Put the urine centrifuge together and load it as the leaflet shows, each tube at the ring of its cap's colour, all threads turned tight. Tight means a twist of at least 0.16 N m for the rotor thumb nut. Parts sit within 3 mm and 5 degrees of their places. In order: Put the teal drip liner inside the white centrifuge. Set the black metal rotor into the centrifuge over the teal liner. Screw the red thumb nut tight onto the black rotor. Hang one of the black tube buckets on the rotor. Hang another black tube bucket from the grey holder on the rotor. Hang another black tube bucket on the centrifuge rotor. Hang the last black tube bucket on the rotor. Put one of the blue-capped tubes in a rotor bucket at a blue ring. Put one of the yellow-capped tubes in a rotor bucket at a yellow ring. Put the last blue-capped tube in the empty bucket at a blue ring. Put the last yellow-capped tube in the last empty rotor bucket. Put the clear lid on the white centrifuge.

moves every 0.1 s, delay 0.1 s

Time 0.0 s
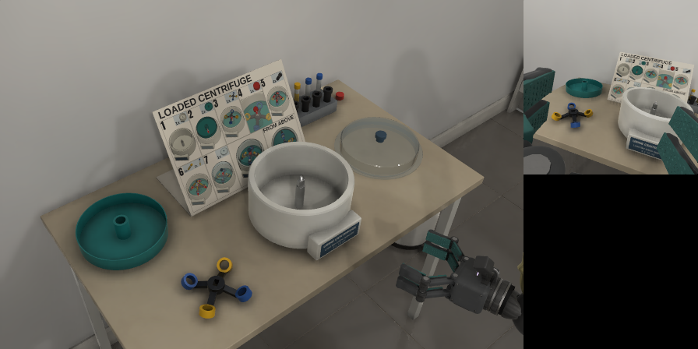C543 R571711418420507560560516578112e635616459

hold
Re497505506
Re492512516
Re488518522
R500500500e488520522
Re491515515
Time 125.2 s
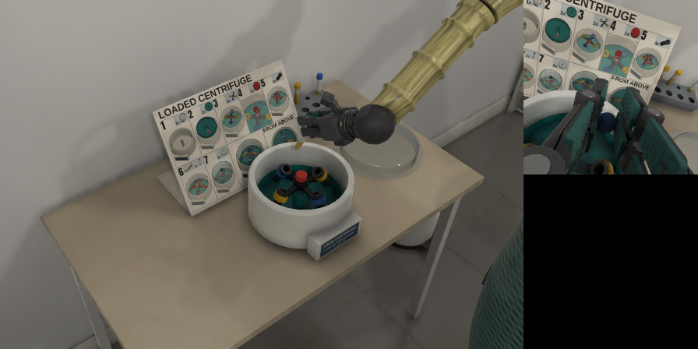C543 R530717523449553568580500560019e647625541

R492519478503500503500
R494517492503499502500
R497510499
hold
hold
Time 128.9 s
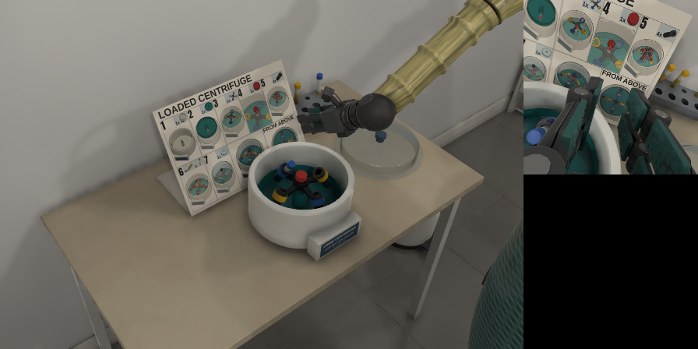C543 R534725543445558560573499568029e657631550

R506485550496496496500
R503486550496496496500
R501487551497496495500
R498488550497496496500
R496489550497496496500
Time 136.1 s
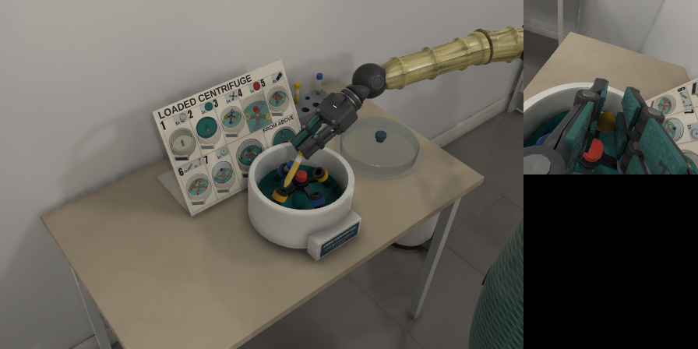C543 R527725515428547448441499581019e682691579

hold
R498505498501500500500e496495499
R496511497
R494514496
R493516495
R490521493
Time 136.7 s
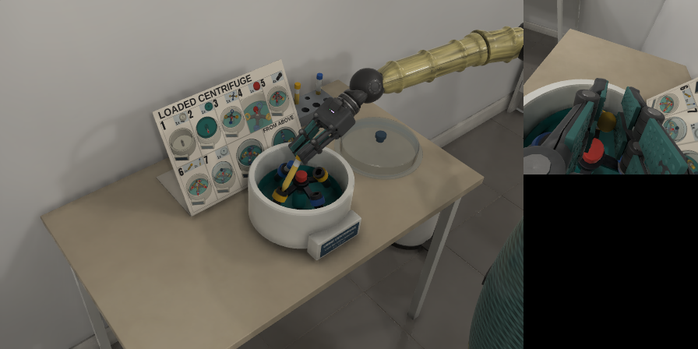C543 R525729514429547449441499581019e680691579

R488525491
R488525490
R490522491
R494517492
R496513493
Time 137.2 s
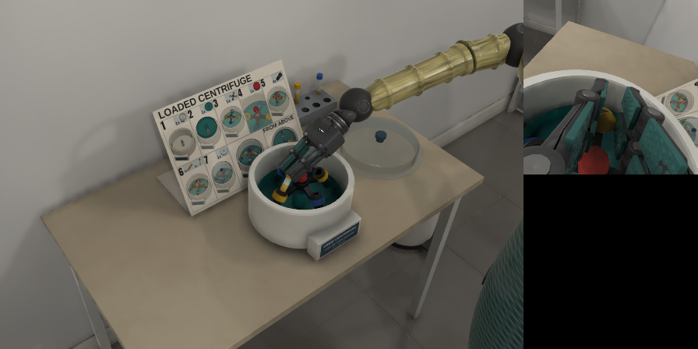C543 R519741510428547449441499581019e672694579

R498506496
hold
hold
R500501499500500500510
hold
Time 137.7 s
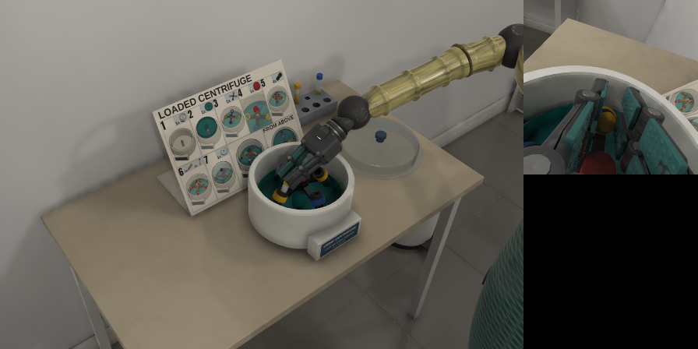C543 R518744508428547449441498581019e670695579

hold
hold
hold
hold
R506491505500502499500
R512483513500505499500
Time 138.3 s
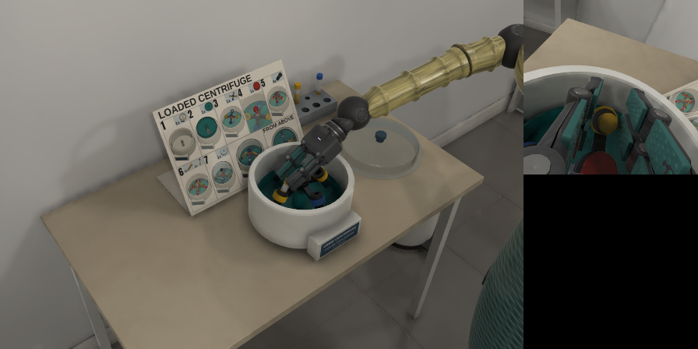C543 R519745508428547449441499581029e669695579

R516481525500510498500e526469496
R516485535500515497500e530469495
R516489542500517496500e533474495
R516494546500518496500e530472493
R516496550500518496500e526468490
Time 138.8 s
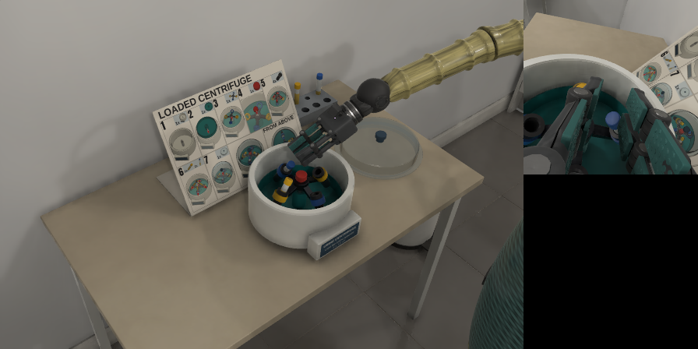C543 R527737526420550467462501593029e684682577

R515498550499518496500e523471490
R515500551499519496500e522482493
R515501553500519496500e521494496
R515502554500519495500e518497497
R514503554500518495500e515500498
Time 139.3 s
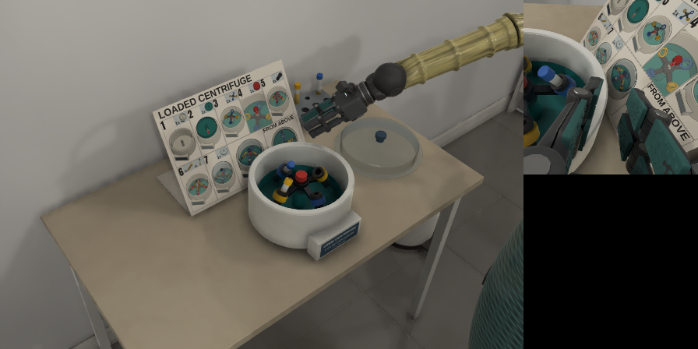C543 R536736553417555494496505600029e697672573

R513503553500518496500e513503499
R513505553500519496500e510505500
R513504554500519496500e507506501
R513504554500518496500
R513505554500519496500
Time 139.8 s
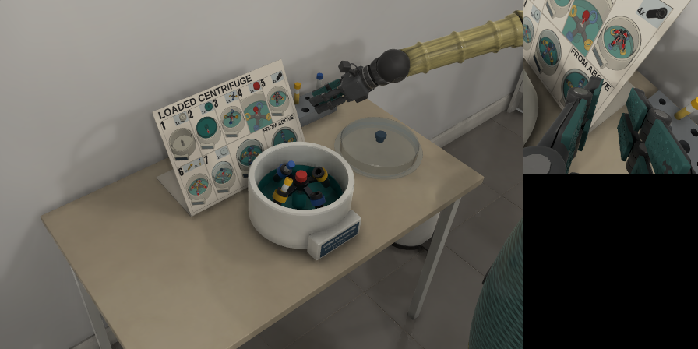C543 R544738582423561520529506595029e704673573

R512506553500519495500
R511507553500519495500
R511507553500519496500
R511508552500519496500
R509509550500518496500
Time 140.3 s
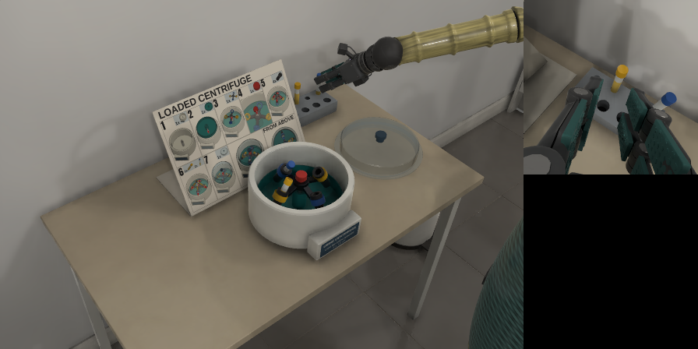C543 R551742611439567543561504580029e702674573

R507511545500517496500
R505512538500516496500
R502512527500512497500
R499511516500508498500
R499507507500505498500
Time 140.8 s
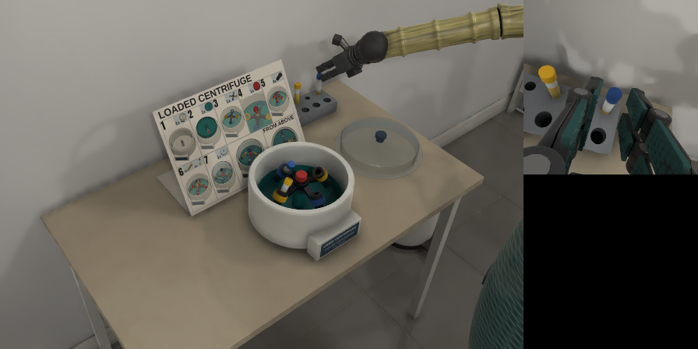C543 R555748632456570556580501561029e693673574

hold
hold
hold
R498507501
R496515503
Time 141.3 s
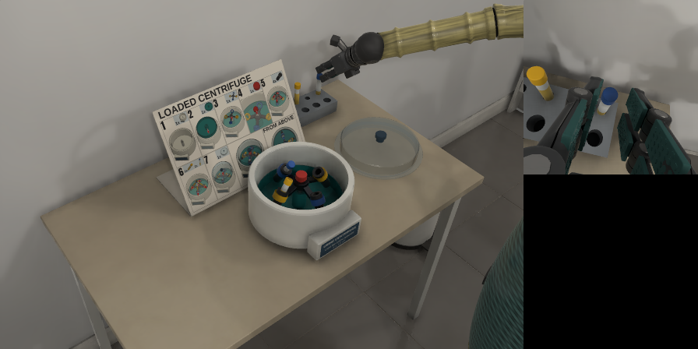C543 R555749633459571558581500558029e690673575

R495518504
R495517504
R497513504
R498510503
R499506501
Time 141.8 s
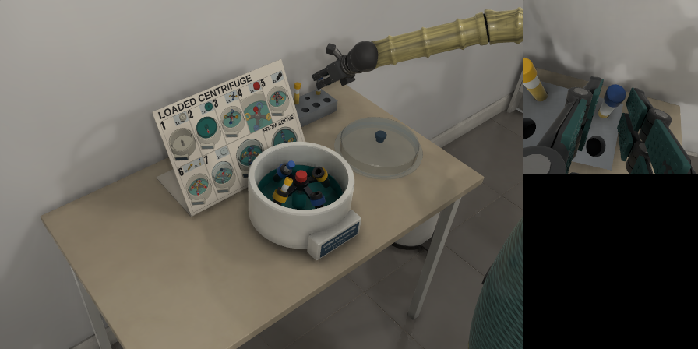C543 R552758636459571558581500558029e686676576

hold
hold
R500499499500500501486
hold
hold
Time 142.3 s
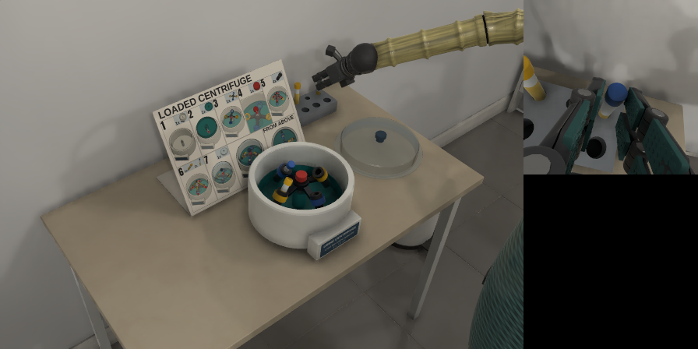C543 R552759636459571557581500558019e685677576

hold
hold
R499499500500500500495
hold
R500499499
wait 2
